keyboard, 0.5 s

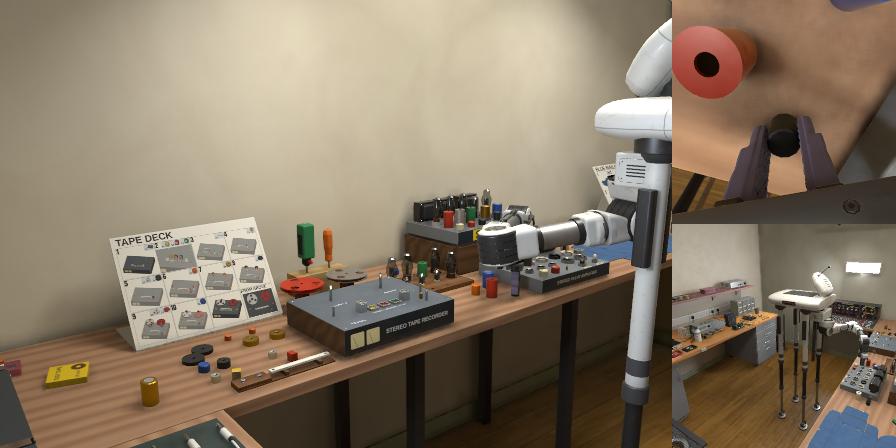R 525 585 1749, 0 100 1, 38 0 92, 24. Base. Camera 610, -1 21 98, 100 3 0

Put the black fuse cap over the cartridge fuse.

> d45 r70 w24 q4 x23
